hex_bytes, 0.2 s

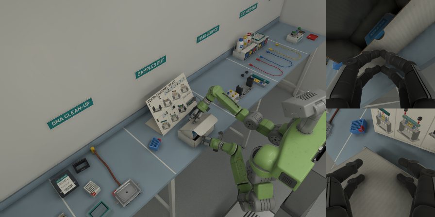R 149 1300 1191, -62 75 -25, 11 40 91, 68, tips 18 -42 147, 18 42 147, -18 42 147, -18 -43 147. L 223 1386 1056, -62 43 66, 72 64 26, 0, tips 19 5 147, 18 -8 146, -18 -6 147, -18 7 147. Base. Camera 1429, -3 71 70, 100 5 0

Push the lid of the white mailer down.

80080080080080080074880080080080080080080080080080080080081480170175A7789ABFFF800800800800800800800800800800800800800800800
